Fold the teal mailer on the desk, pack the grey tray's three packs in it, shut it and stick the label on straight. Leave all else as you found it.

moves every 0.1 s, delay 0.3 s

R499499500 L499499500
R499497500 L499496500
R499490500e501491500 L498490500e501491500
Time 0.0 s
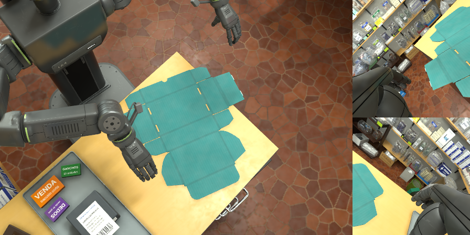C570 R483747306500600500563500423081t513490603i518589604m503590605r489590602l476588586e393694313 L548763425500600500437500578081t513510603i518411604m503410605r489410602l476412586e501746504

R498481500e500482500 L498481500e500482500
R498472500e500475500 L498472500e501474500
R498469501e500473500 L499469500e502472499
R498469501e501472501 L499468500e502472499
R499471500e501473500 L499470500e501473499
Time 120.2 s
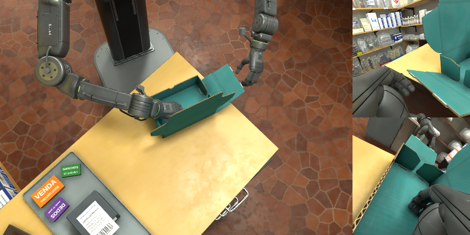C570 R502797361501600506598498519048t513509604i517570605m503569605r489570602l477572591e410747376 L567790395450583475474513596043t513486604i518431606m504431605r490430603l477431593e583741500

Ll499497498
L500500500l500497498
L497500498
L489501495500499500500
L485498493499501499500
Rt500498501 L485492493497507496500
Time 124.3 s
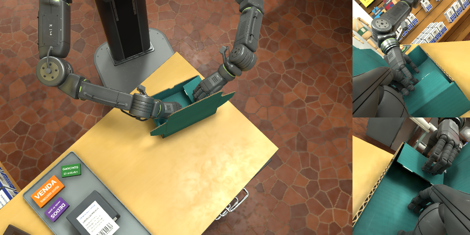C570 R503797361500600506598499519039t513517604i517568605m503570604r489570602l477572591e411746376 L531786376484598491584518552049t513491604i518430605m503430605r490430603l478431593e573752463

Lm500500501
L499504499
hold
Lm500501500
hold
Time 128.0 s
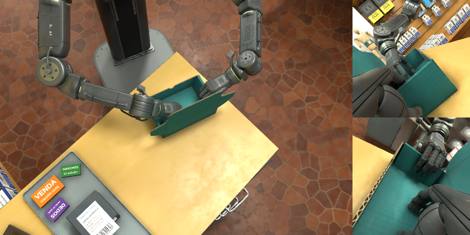C570 R502797361500600506598499519039t513517604i517568605m503570604r489570602l477572591e411746376 L534793378467593483583537543017t512473604i518444605m503444605r490443602l476443592e571757466

Lt504471486i500520492r500503499l501504499
L501497500
L501496500t504470485i499521492m501511496r500504499
Lt504469484i498521491m501511495
L501496501t504468483i498522491
Lt505467482m500512495
Lt505465481i501523490m500512495
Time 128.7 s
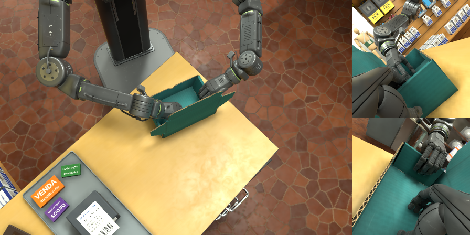C570 R502797361500600506598499519039t513517604i517568605m503570604r489570602l477572591e411746376 L534793378467593483583537543016t513473603i518445605m504444605r490443602l477443592e571757466

hold
Lt506465481m501510496r500503500
hold
Li503517493r500502500l500503500
L499498499501499499500t505470484i503515494r500502500
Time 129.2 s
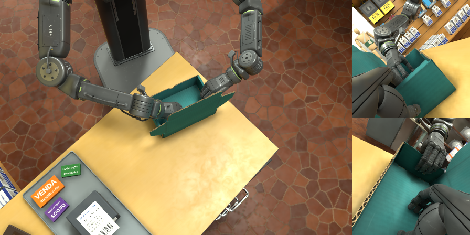C570 R503797361500600506598499519039t513517604i517568605m503569604r489570602l477572591e411746376 L535793379467593483582537543006t512469603i514452603m503451603r490446601l477445591e571757467

L498503498504499493500t504475488i503512495m500505498
L497509498507499486500t503479491i501510496m499504499r500501500l499503500
L496514498509500483500t502482492i500508497m499503499
L496517499509500484500t501485494i500507498m499502499
L496520499509500485500t501488496i500507498l500503500
L496521498507500487500t501490497
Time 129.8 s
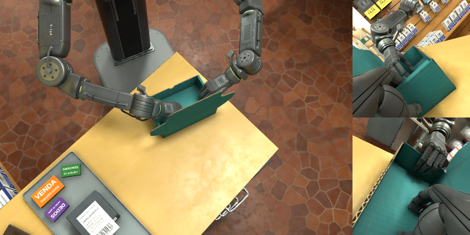C570 R503797361499600506598499519039t513516604i517568605m503569604r489570602l477572591e411746376 L535793378474596486585530544005t513469603i517452604m504451603r490449601l477447591e572755465

L497515499505500491500t501490497i500506498
Lt502487496m501500501
Lt502487495
Li500504499
hold
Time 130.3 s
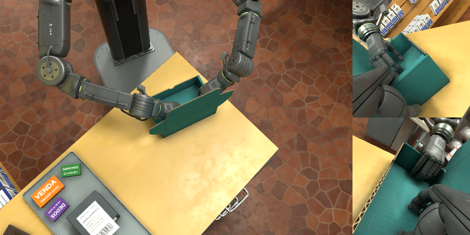C570 R502797361500600506598499519039t513517604i517568605m503570604r489570602l477572591e411746376 L534797378494600496588507546006t513470603i517453604m503451603r490449601l477450591e571752460

Lt501488496r500499501
R497501500
R497488499501499501500
R498474501498499500500e495485494 L499511501501500499500r500501500
R500460503494499499500t500497500
R501454507490499498500 L500511501
R502453510487500497500m500501500
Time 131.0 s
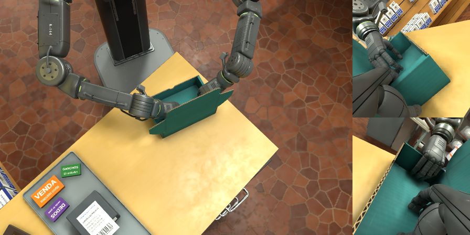C570 R502796361499600507598500519045t513512605i517569606m503570605r489570602l477572591e411746376 L534797378495600497588506546006t513470603i518453604m504451604r490448602l477450591e571752460

R502462509488500497500
hold
R501491502
hold
hold
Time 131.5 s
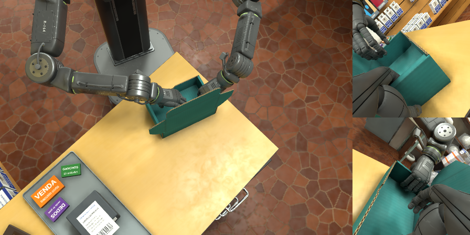C570 R502778364502600492598500520048t513509605i517569606m503570605r489570602l477572591e407737373 L534797378494600497588506547006t513471604i518453604m504451604r490449602l477450591e571752460

hold
hold
hold
R499501499
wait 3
R500501499
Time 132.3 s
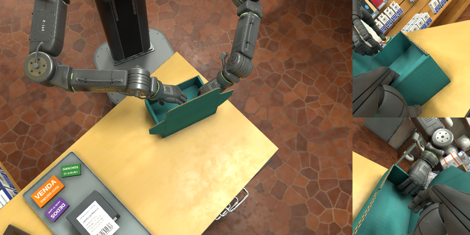C570 R503776364502599490598500520048t513509605i517569606m503570605r489570602l477572591e407736373 L534797378494600497588506547006t513471604i518453604m504451604r490449602l477450591e571752460

Rt505502500i501504500
Rt528517498i502519497m500509501r500505501l499501500
Rt544537487i503535489m500528500r499520499l497508498
Rt540554472i504542480m500544492r497537491l493518492
Rt513561462i503532481m501544484r497541483l491525485
Rt491548467i502517486r497531482l493522484
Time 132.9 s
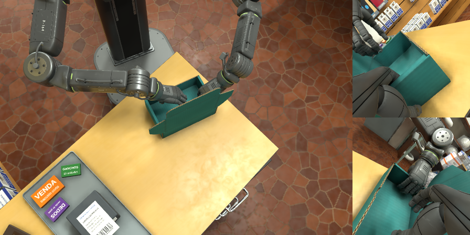C570 R503776364502599490598500520049t529516605i518580605m503575606r489573602l477572591e406736373 L534797378494600497588506547006t513471604i518453604m504451604r490449602l477450591e571752460

Rt488525483i501505495r499509494l497510492
Rt493506497i499497503m500505495r500502498l499504496
Rt497493506i494478517m499483510r500491507l500499501
Rt493481510i492451524m499438511r502458513l501482510
Rt483470508i494433517m501416483r505425494l509447506
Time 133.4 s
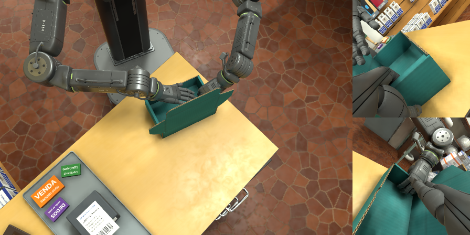C570 R503776364502599490598500520024t552584564i522618584m504623591r486618586l468600576e406736373 L534797378494600497588506547006t513471604i518453604m504451604r490449602l477450591e571752460

Rt473463499i498446506m502435464r505430467l513436482
Rt477469495i500469498m502470465r502459456l510453467
Rt484480496m501494485r500488473l507482468
Rt493492497m500498494r501498492l503498485
Rt496496498i500496499m500499495r501500496l501500494
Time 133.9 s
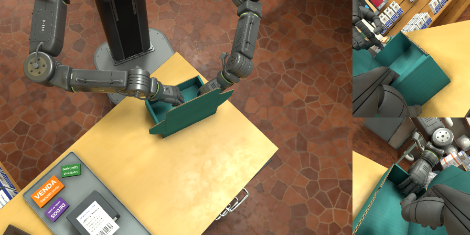C570 R503776364502599490598500520000t530552572i514550607m505540574r490538575l476539574e406736373 L534797378494600497588506547006t513471604i518453604m504451604r490449602l477450591e571752460

R508499509496500499500m500500496
R520497522491500497500i500496499r500500497
R530496535486500495500
R535495540484500494500
R537495542483501494500
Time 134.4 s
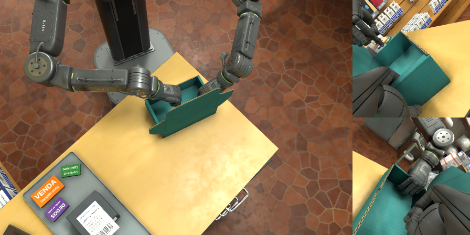C570 R504776365503599487598500520000t518537568i514542605m505536563r492534556l481532550e407737373 L534797378494600497588506547006t513471604i518453604m504451604r490449602l477450591e571752460

R537495542483501494500
R536496541483500493500e541508506
R534499539484500493500
R526506529488500495500
R515515517493500497500
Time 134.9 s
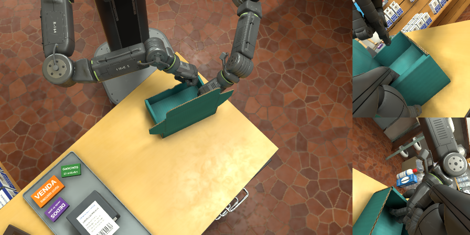C570 R518774380509594467598498520000t518537568i514540605m505537563r491534555l481532550e419739374 L534797378494600497588506547006t513471604i518453604m504451604r490449602l477450591e571752460

R505517506
hold
R499505500
hold
hold
